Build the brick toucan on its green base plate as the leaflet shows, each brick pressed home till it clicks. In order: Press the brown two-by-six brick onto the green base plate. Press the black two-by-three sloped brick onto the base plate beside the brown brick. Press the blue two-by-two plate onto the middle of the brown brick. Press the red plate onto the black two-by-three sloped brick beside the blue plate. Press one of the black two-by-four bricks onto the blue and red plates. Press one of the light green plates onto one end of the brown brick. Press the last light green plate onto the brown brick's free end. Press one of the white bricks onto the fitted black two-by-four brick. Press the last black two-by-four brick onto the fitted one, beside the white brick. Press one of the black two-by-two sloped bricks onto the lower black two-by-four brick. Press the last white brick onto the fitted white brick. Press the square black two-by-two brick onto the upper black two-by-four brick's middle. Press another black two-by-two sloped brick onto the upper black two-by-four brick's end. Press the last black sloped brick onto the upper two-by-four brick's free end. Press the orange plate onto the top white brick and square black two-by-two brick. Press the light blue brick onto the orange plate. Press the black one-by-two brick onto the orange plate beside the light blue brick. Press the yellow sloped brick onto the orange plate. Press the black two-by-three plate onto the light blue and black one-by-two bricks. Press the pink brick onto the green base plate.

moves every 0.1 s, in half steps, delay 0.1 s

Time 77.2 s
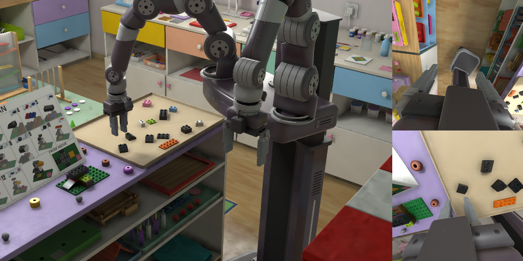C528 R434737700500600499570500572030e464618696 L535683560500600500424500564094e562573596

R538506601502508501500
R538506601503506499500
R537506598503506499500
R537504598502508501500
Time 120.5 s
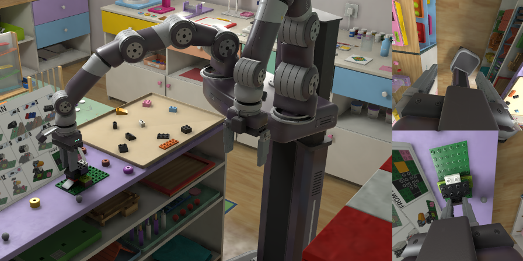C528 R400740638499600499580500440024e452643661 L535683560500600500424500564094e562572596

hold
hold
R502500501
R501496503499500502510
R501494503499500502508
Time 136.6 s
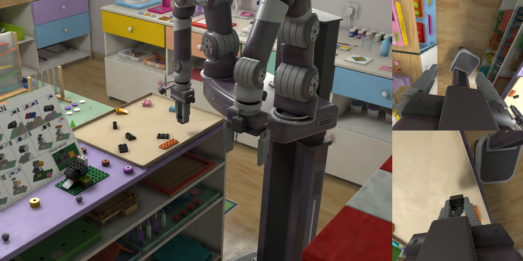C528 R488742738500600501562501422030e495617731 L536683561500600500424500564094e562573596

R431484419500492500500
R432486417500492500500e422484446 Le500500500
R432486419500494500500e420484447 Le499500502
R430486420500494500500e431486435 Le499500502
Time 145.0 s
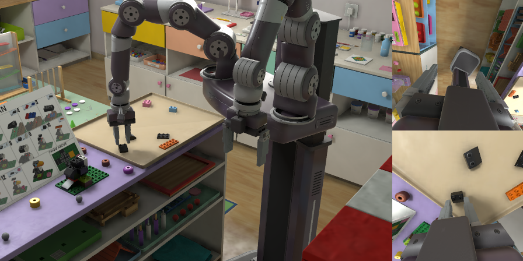C528 R435749701500600500594500533030e452625699 L535683560500600500424500565094e562573596

hold
hold
R502504501
R504512502
R504514502
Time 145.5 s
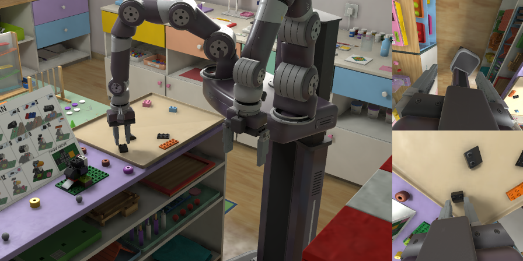C528 R435750701500600500594500533030e451625699 L535683560500600500424500564094e562573596

R503512499
R503508499
hold
hold
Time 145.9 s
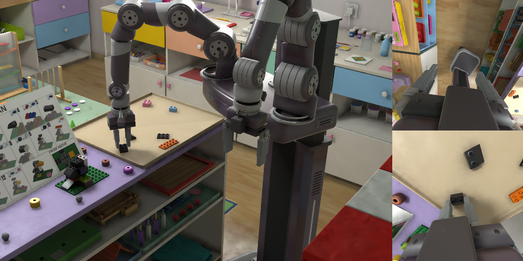C528 R435753701500600500594500533030e451628699 L535683560500600500424500564094e562573596

R502498501500500500483
hold
hold
hold
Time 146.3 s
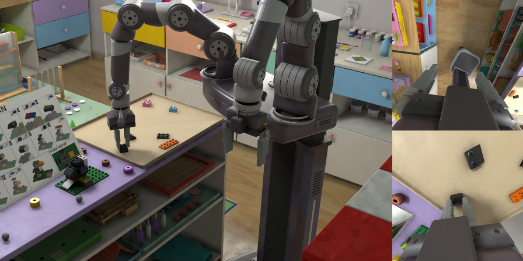C528 R435753701500600500594500533024e451628699 L535683560500600500424500564094e562573596

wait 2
R503474499
R500450496
R494436478500494500500
R487430457500488500500
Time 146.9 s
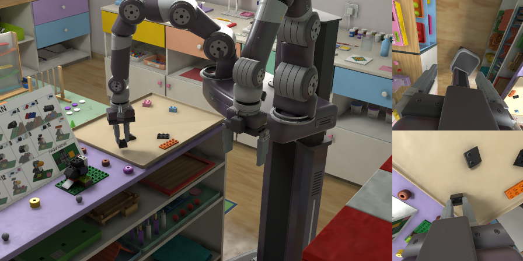C528 R435746700500600500594500533024e452623699 L535683561500600500424500564094e562573596

R476442432500482500500
R469458412498474499500
R464466403498472499500
R465468401500472500500
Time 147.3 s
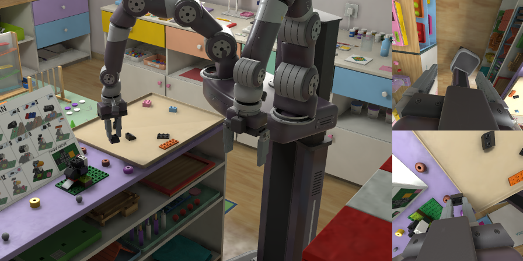C528 R429734684500600500588500548024e456614688 L535683560500600500424500564094e562573596

R464468403500472500500
R464466403498472499500
R464466403497474501500
R464470403497472501500
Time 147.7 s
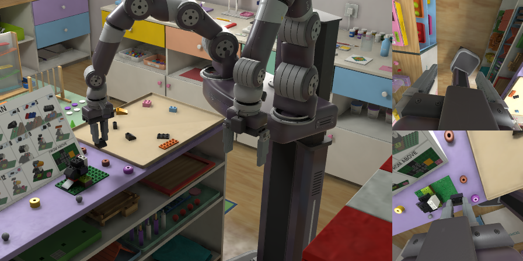C528 R420727662500600501576499565024e457612674 L535683560500600500424500565094e562573596

R465478406497474501500
R469490412500476500500
R479516438500482500500
R489538466499490502500
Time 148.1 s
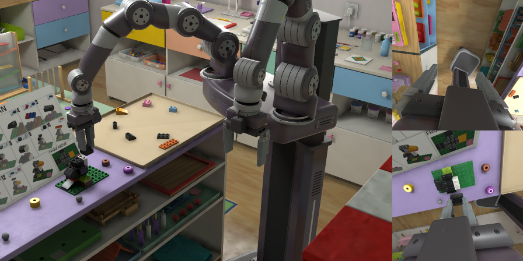C528 R413724642500600501562499578024e458616663 L535683560500600500424500565094e562573596

R495542488
R501534498
R502518501
hold
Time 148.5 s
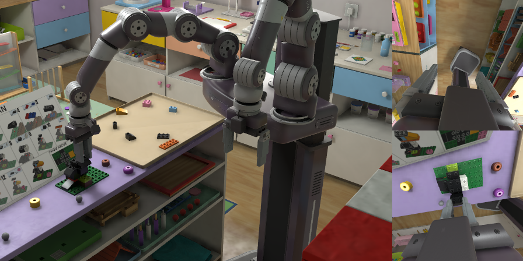C528 R412732639500600500560500580024e456624660 L535683560500600500424500565094e562573596

hold
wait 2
R503498504
hold
hold
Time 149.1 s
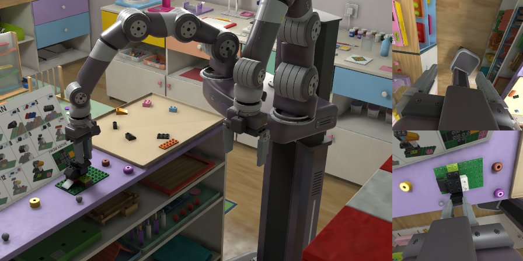C528 R412732639499600500560500580024e456625660 L535683560500600500424500564094e562573596

hold
R498504504
R495508504
R495508504
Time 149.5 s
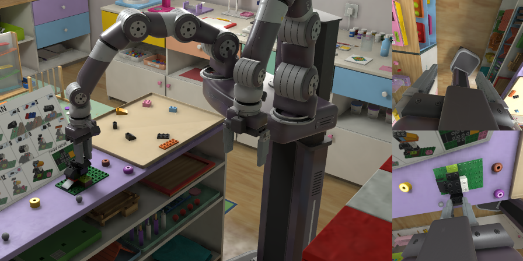C528 R412733640500600500560500580024e455625660 L535683560500600500424500564094e562573596

R498506504
R500506504
R501504503
R500502500
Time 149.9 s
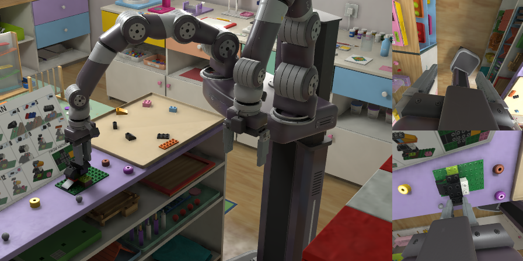C528 R411735640499600500560500580024e455627660 L535683560500600500424500565094e562573596

R499502497
R501504498
R504504502
R504508502
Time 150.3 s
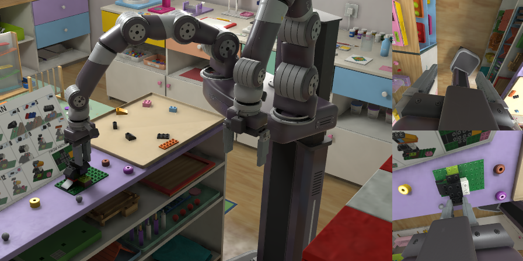C528 R411735640499600501560500580024e454628660 L535683560500600500424500565094e562573596

R504510502
hold
hold
R504500502
R504496502498500499510
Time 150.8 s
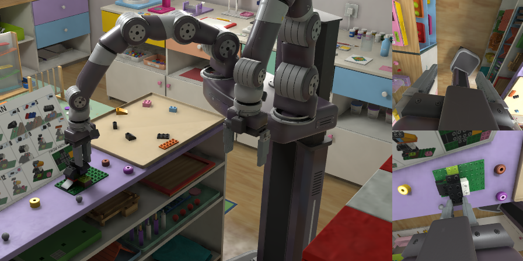C528 R411736640499600500560500580024e454628660 L535683560500600500424500564094e562573596

R504496502498500499508
R504496502500500500500
hold
R502494501
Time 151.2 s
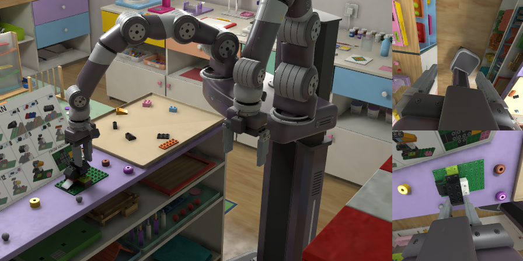C528 R411736640499600500560500580032e454628660 L535683560500600500424500565094e562573596

R502476501
R502456505500498500500
R511454529500488500500
R521464557500476500506
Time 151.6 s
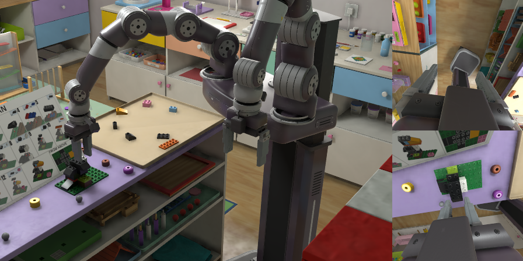C528 R411730641499600500559501581032e456624661 L535683560500600500424500564094e562573596

R527486576499468497500
R528506586499464497500
R531516590501462498500
R532518591501462498492
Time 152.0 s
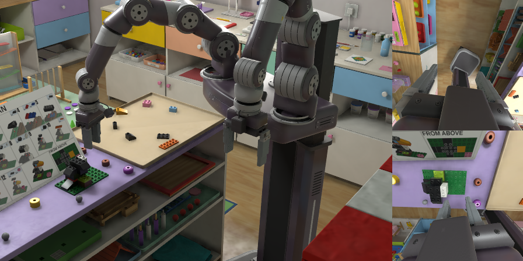C528 R417728658500600499537501593038e457615670 L535683560500600500424500565094e562573596

R532516591500462500500e488488551 Le500502500
R532516591500462500500
R532516591500462500500
R531516590502464501500
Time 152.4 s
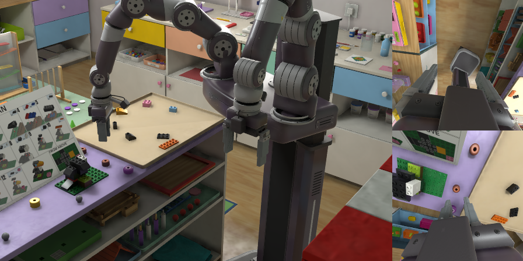C528 R424732678500600499508501600030e455613681 L535683560500600500424500565094e562573596

R531516590502464501500
R531516590500462500500
R531516590501462498500
R531516588503462499500
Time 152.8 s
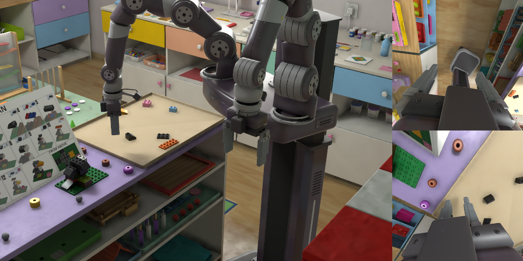C528 R430736698500600499480501598030e454614695 L535683560500600500424500565094e562573596

R532516591502462501500
R531518588500462500500
R528528582500466500500
R525536571502472501500
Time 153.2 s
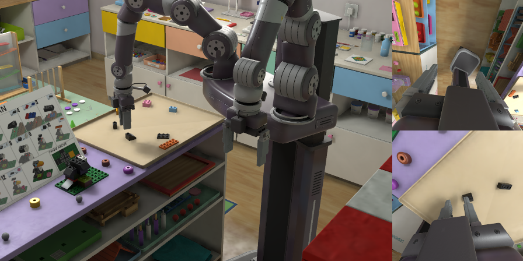C528 R437741718500600499452501588030e456616711 L535683560500600500424500564094e562573596

R514540544502482501500
R508538518502492501500
R504522505
hold
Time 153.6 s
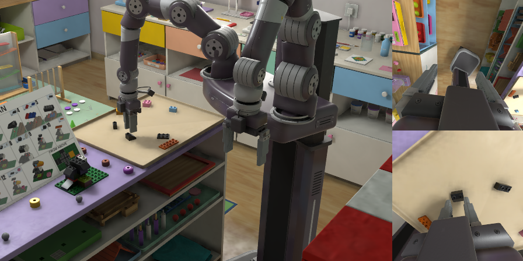C528 R440749726500600500442500582030e456624719 L535683561500600500424500564094e562573596

hold
R503498499500500500500
hold
R500498500
hold
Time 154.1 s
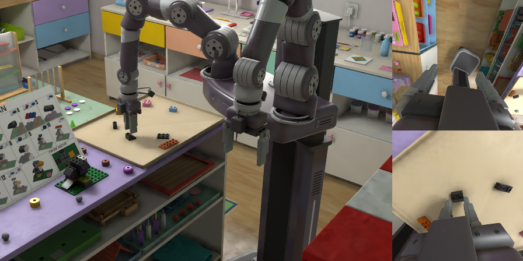C528 R440749726500600500442500582030e456625720 L535683560500600500424500565094e562573596

R500504500
R501510498500502500500
R501514498
R500514500
